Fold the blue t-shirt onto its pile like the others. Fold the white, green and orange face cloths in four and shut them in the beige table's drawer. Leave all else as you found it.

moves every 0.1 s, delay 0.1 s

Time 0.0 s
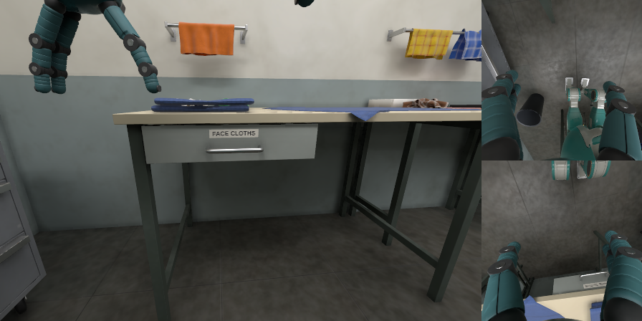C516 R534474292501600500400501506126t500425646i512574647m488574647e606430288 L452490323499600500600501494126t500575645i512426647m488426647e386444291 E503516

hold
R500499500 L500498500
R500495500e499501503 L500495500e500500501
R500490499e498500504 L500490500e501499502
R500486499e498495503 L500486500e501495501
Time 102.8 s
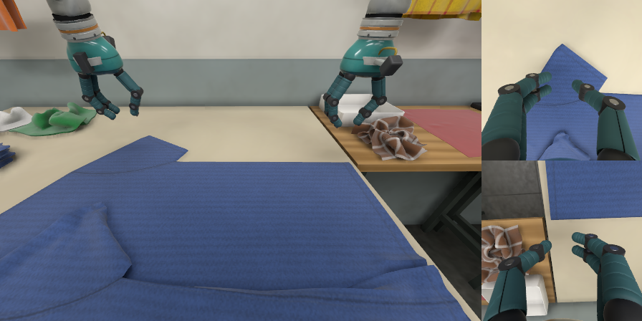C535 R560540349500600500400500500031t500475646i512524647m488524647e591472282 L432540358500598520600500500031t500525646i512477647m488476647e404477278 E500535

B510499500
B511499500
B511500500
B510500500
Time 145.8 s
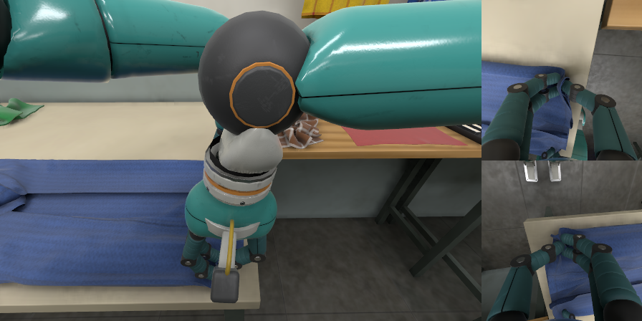C535 R496563283486599500401486499000t500496642i512506644m488505644e578498279 L496563337485599500599515500000t500507641i512490644m488492644e457494281 E500535

Lm500516492
Lt500481489i500518492
Rm500483491
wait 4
R498498500e498496502 L497500500
R496495500 L495497500
R494491500500500499500i500482491 L494492500500500499500
R494489500 L493489500500500498500
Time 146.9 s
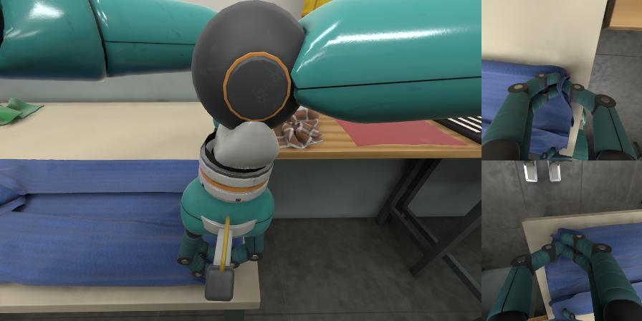C535 R495561283486599500401486499000t500496642i512506645m488505644e577497279 L494562337485599500599515500000t500507641i512491645m488492644e455494281 E500535

R493488500500500499500 L492488500
R493488499499500498500 L492488500500500499500
R493488499 L493488500500500498500e488502501
R493489500500500499500 L493489500
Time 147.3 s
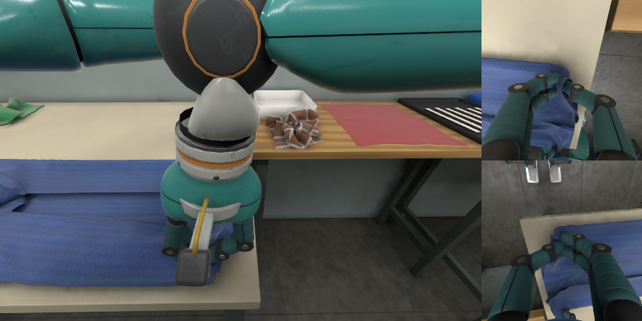C535 R492556283488599500401488499000t500496642i512506645m488505644e574494281 L491557337488599500599512500000t500507641i512491645m488492644e449493282 E500535

R494491500500500499500 L494491500500500499500
R495492500500500499500 L495492501500500499500
R496494499500500499500 L497495500
R498496500 L498496500
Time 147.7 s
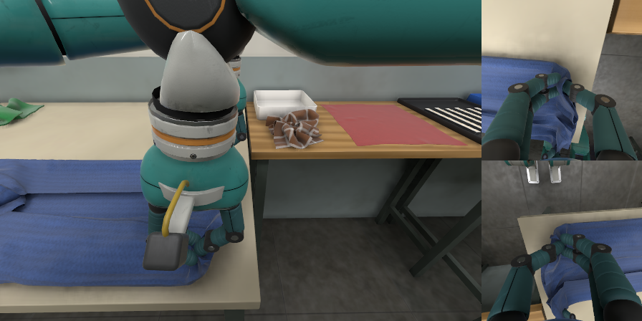C535 R489552283490599500401490499000t500496642i512506645m488505644e570492282 L489553337490599500599510500000t500507641i512491645m488492644e445493282 E500535

hold
hold
hold
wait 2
R496496499 L496497500500500499500
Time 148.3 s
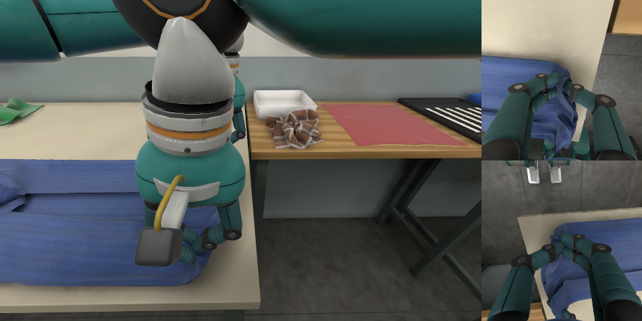C535 R489551283490599500401490499000t500496642i512506645m488505644e569491283 L488552337490599500599510500000t500507641i512491645m488492644e444493283 E500535

R492492499501500499500 L492492500501500498500
R488488499 L488488500503500498500
R485485498501500499500 L485485500504500498500
R484484498501500499500 L483484501503500498500
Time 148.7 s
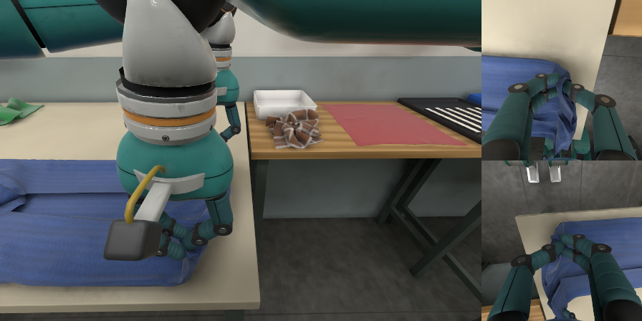C535 R486548282491600501400491499000t500496642i512506645m488505644e566489284 L485549337492600503600508501000t500507641i512491645m488492644e439493282 E500535

R483483498501500499500 L483484501503500497500
R484483499501500498500 L483484501504501497500
R484484499 L483483501504501498500
R483484498501500499500 L484483500503500498500
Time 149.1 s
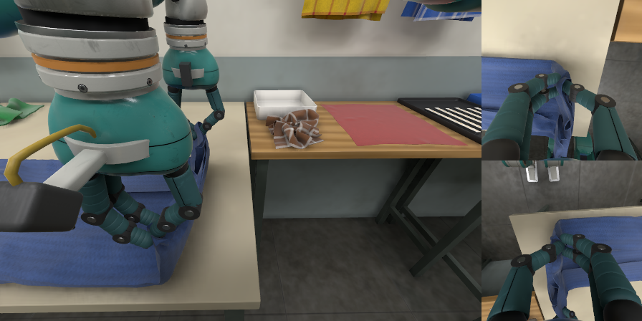C535 R479540282493600503400493499000t500496642i512506645m488505644e557485285 L478541338496600509600504500000t500507641i512491645m488492644e428492282 E500535

R484483498502500499500 L484483500503500497500
R484483498 L483484501503501497500
R484484499501500499500 L483484501503501498500
R484484499501500498500 L484484501504500498500e484499495
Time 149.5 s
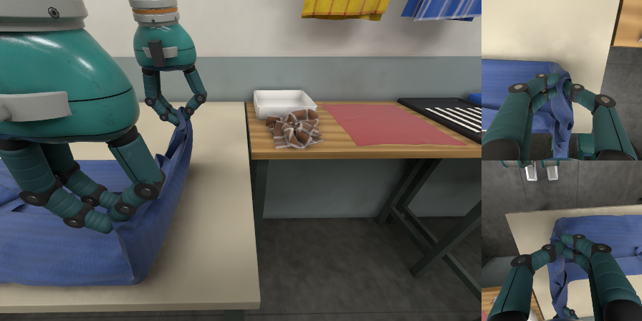C535 R472533281494600505400494499000t500496642i512506645m488505644e549480286 L471534338500599514600500500000t500507641i512491644m488492644e418490280 E500535

R484483499 L484483501504500498500
R483483498502500499500 L483483501503500498500
R484483498 L484483501503500497500
R484483499501501499500 L484484501504501497500
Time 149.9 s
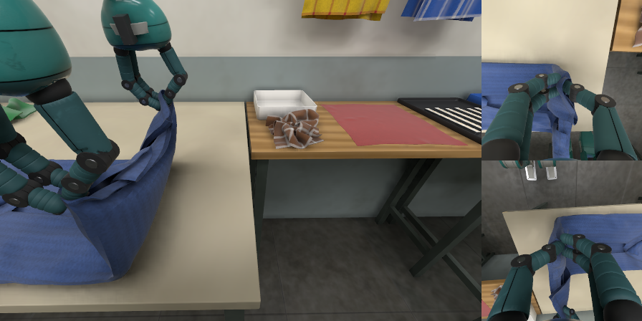C535 R464526281497600506400497499000t500496642i512506645m488505644e540475285 L464526339503598520600497499000t500507641i512491644m488492644e411489278 E500535

R484484499501500499500 L483484501504501498500
R484484498502500499500 L483483501503500498500
R484484499502500499500 L484484501503500497500
R486486499501500499500 L487486500503500498500
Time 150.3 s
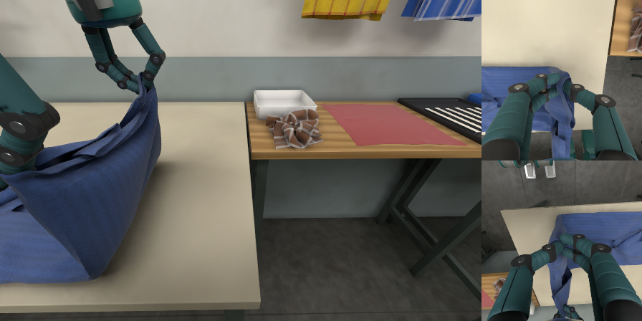C535 R457518280498600509400498499000t500496642i512506645m488505644e532469283 L456519339507597525600494498000t500507641i512491644m488492644e404487275 E500535

R489489499 L489489500503500498500
R493492499501500499500 L492492501
R495495499 L495495501501501499500
R497497500
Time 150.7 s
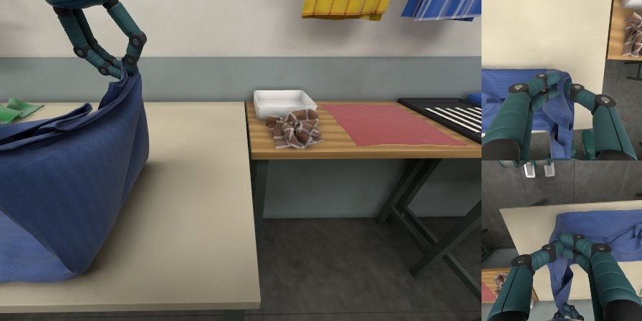C535 R452513280500600510400500499000t500496642i512506645m488505644e526465281 L451514340510595529600491498000t500507641i512491644m488492644e399485272 E500535

L499499500
hold
hold
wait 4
B500503500
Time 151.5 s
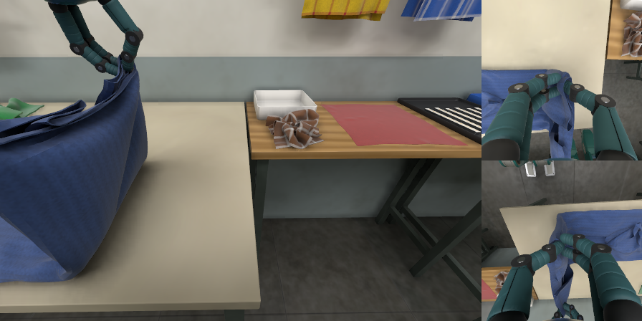C535 R452512280500599510400500499000t500496642i512506645m488505644e525465280 L451513340510595529599490497000t500507641i512491644m488492644e398485272 E500535

B500508500
B500514500
B500519500
B500523501
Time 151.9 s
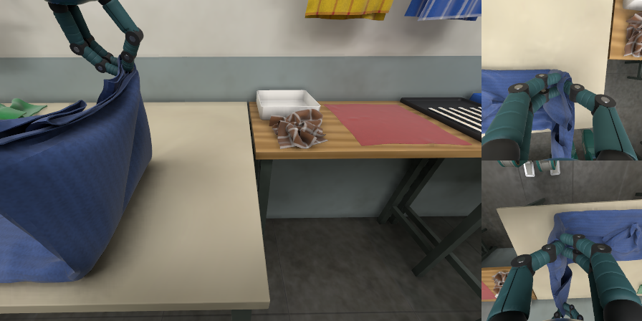C535 R452512280500599510400500499000t500496642i512506645m488505644e526465280 L451513340510595529600490497000t500507641i512491644m488492644e399485272 E500535

B500526501
B500530501
B499533500
B499534500
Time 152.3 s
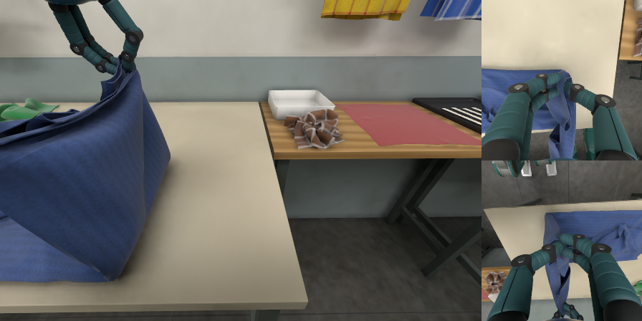C535 R452512280500599510400500499000t500496642i512506645m488505644e527465280 L451513340510595529599490497000t500507641i512491644m488492644e400485272 E500535

B500535501
B500536501
B500535501
B500534500
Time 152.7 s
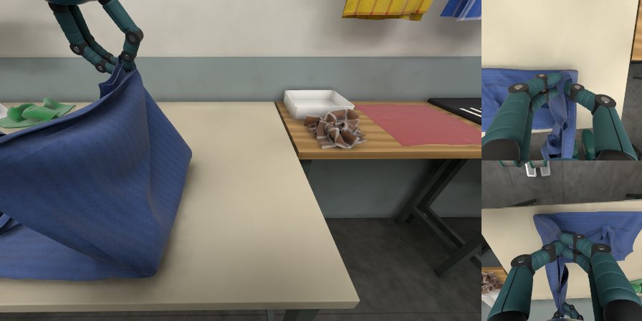C535 R452512280500599510400500499000t500496642i512506645m488505644e527465280 L451513340510595529599490497000t500507641i512491644m488492644e400485272 E500535

B500532500
R501500500 B500529501
B500526501
L501500500 B500522500
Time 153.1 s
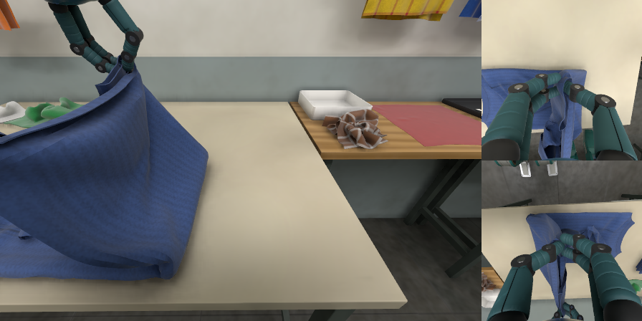C535 R452512280500599510400500499000t500496642i512506645m488505644e527465280 L451513340510595529599490497000t500507641i512491644m488492644e400485272 E500535

B500517500
B500512500
B500507500
hold
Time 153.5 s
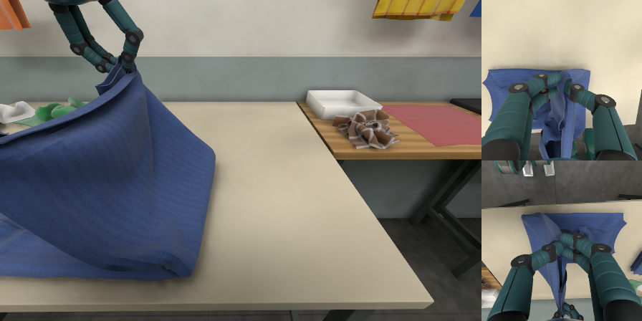C535 R452512280500599510400500499000t500496642i512506645m488505644e526465280 L451513340510595529599490497000t500507641i512491644m488492644e399485272 E500535

hold
hold
hold
hold
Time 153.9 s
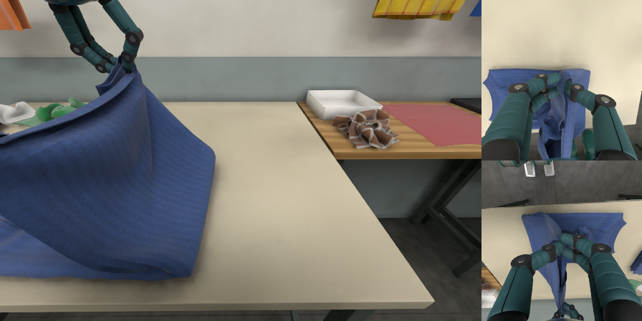C535 R452512280500599510400500499000t500496642i512506645m488505644e525465280 L451513340510595529599490497000t500507641i512491644m488492644e398485272 E500535

hold
hold
hold
R500501501499500497500 L500501500504501499500
R500503501497501494500 L501502500509501498500
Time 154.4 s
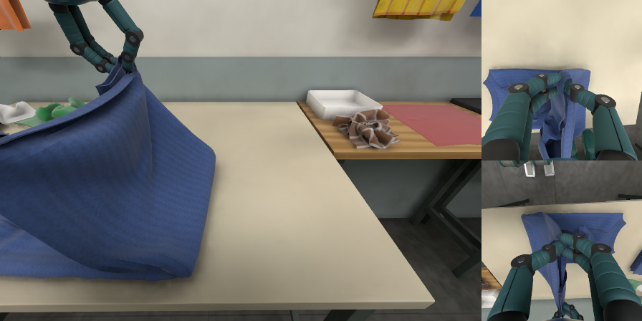C535 R452512280500599510400500499000t500496642i512506645m488505644e525465280 L451513340510595529599490497000t500507641i512491644m488492644e398485272 E500535

R499503500496501494500 L501503500510501497500
R500502500497501494500e490493495 L501502500509501497500
R500501501 L500501500506501498500
hold
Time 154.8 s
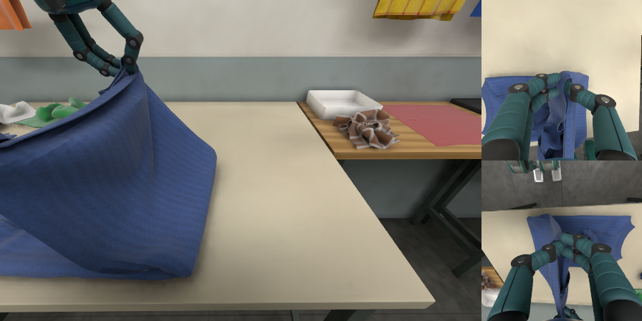C535 R452513280509599505400509501000t500496642i512506645m488505644e521463278 L451514340514590541599487494000t500507641i512491644m488492644e394488268 E500535

hold
L501500500
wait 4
R501500500 B500501500
R502500500 L501500500
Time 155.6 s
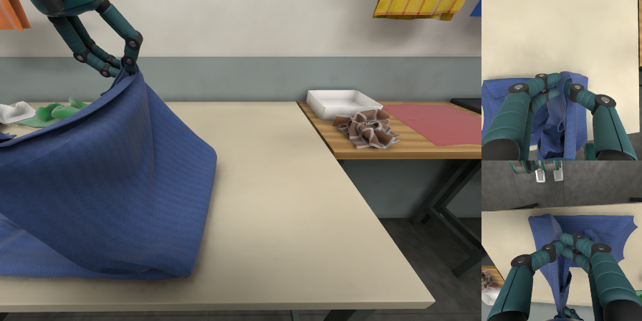C535 R452513280510599505400510501000t500496642i512506645m488505644e520463278 L451514340515589543599487493000t500507641i512491644m488492644e393489267 E500535

R502500500 L502500500 B500502500
R502500500 L503500500 B500503500
R503500500 L503500500 B500503500
R504500500 L503500500 B500504500
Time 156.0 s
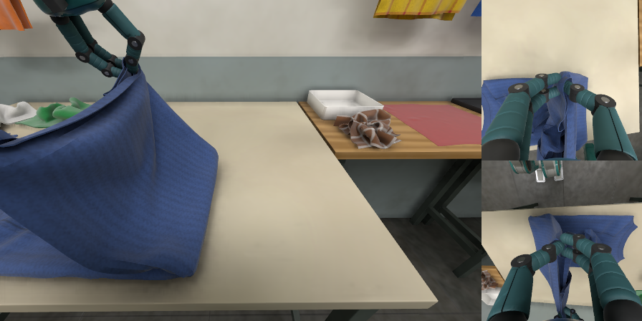C535 R453513280510599505400510501000t500496642i512506645m488505644e521463278 L452514340515589543599487493000t500507641i512491644m488492644e394489267 E500535

R505500500 L505500500 B500505500
R505500500 L506500500 B500505500
R506500500 L505500500 B500506500
R507500500 L506500500 B500507500
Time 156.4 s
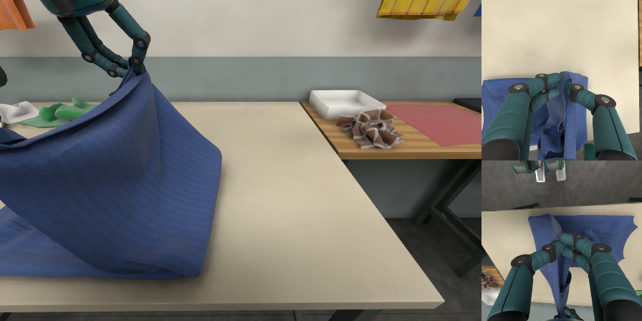C535 R455513280510599505400510501000t500496642i512506645m488505644e523463279 L455514340515589543599487493000t500507641i512491644m488492644e395489268 E500535

R507500500 L507500500 B500508500
R507500500 L508500501 B500508500
R509500501 L509500501 B500508500
R510500500 L510500500 B499509500
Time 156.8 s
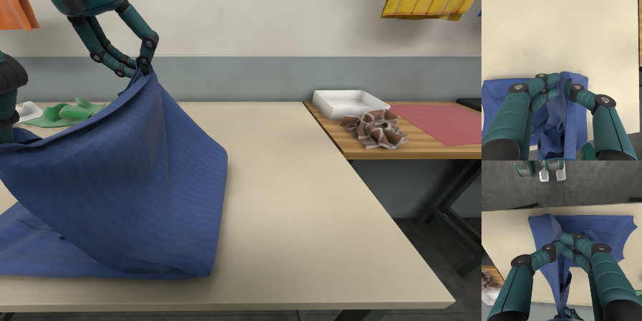C535 R458513280510599506400510501000t500496642i512506645m488505644e527464281 L458514340515589543599487493000t500507641i512491644m488492644e398489270 E500535

R510500500 L510500500 B499510500
R509500500 L510499500 B500511500
R510500500 L511500500 B500511501
R512500501 L511500501 B500511501
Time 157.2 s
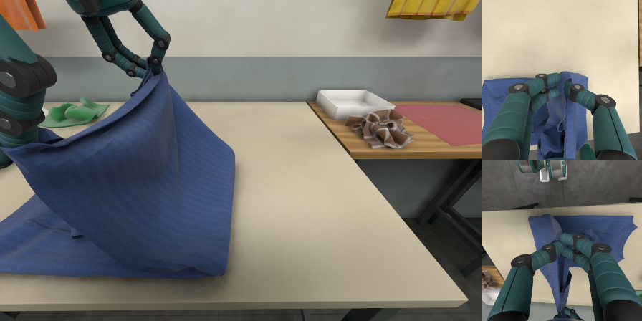C535 R463513281510599506400510501000t500496642i512506645m488505644e531464283 L463514340515589543599487493000t500507641i512491644m488492644e401489272 E500535

R513500500 L512500500 B500512500
R513500500 L513500499 B500513500
R512500500 L513500500 B500513500
R513500500 L513500501 B500513500
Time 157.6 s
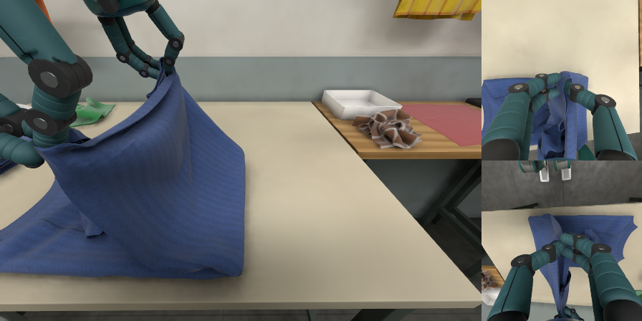C535 R469514281510599506400510501000t500496642i512506645m488505644e536465285 L468514340515589543599487493000t500507641i512491644m488492644e404489274 E500535

R514500501 L514500500 B500514500
R515500501 L515500500 B499515500
R514500500 L514500500 B499515500
R514500500 L514500500 B500515500
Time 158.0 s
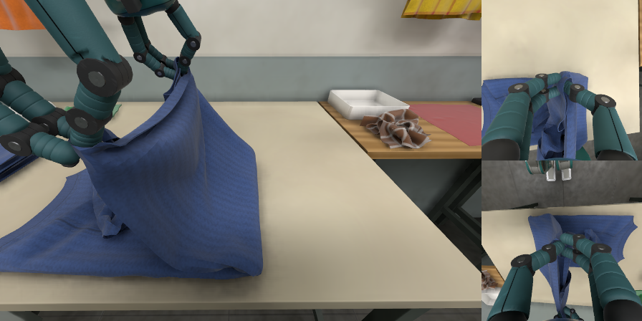C535 R475513281510599505400510501000t500496642i512506645m488505644e542466286 L474514341515589543599487493000t500507641i512491644m488492644e409489276 E500535

R515500500 L516500500e514502505 B500515500
R516500501 L517500501e514502505 B500516500
R516499501 L516499500e513500505 B500516501
R516500500 L515500500 B500516501
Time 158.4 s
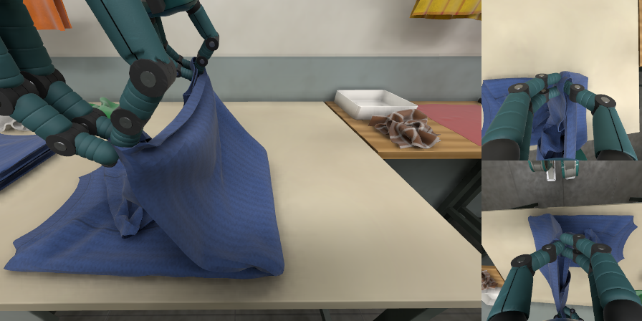C535 R482514281510599506400510501000t500496642i512506645m488505644e549467287 L481514341515589543599487493000t500507641i512491644m488492644e414489278 E500535

R517500500 L516500500 B500517500
R517500500 L517500500 B499517500
R516500501e516498501 L517500500 B499517500
R517500500 L517500499 B500517500
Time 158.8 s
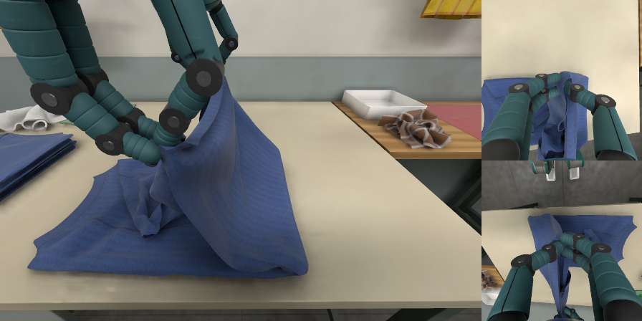C535 R489514281510599505400510501000t500496642i512506645m488505644e556468288 L489514341515589543599487493000t500507641i512491644m488492644e420489281 E500535

R517500500 L517499500 B500517500
R517500501 L517500501 B500517500
R517500501 L517500500 B500517500
R517500500 L517500500 B500517500
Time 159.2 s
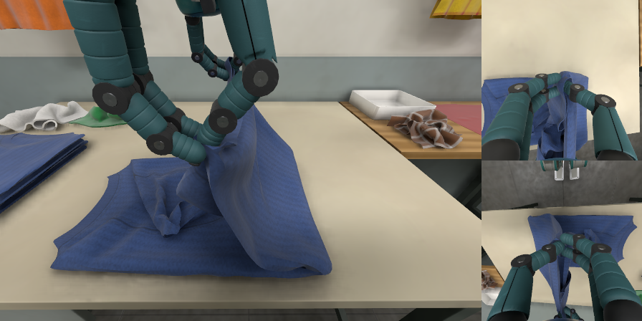C535 R497514281510599505400510501000t500496642i512506645m488505644e564468288 L496514341515589543599487493000t500507641i512491644m488492644e426488282 E500535

R517500500 L517500500 B499517501
R517500501 L518500500 B499517501
R517500500 L517500500 B500517500
R517500500 L517499500 B500517500
